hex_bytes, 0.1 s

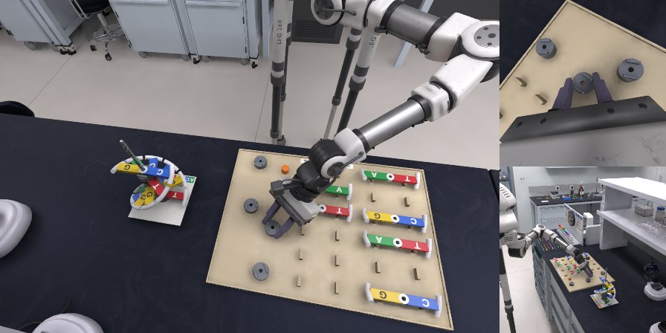R 19 639 225, -52 76 -38, -60 -1 80, 36. Base. Camera 668, -5 84 53, 100 6 0

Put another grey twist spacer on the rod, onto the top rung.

81D8007DE800800800BA9800800800
